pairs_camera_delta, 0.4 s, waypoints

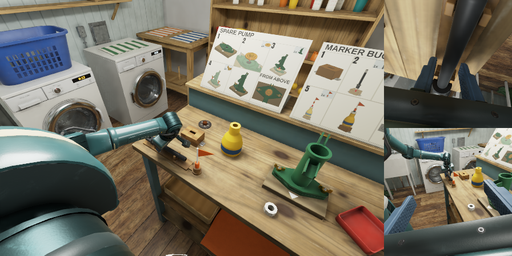R 369 241 157, -63 -44 64, 76 -53 38, 110. L -131 80 790, -29 47 84, -60 59 -54, 36. Base. Head 36 40. Camera 600, 0 -77 -64

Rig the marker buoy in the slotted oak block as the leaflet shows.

L: position x=+0 y=+1 z=+1 rotation rx=-0.5 ry=+0.0 rz=+0.0 grip=-36 | base forward=+0 left=+0 turn_left=+0.0
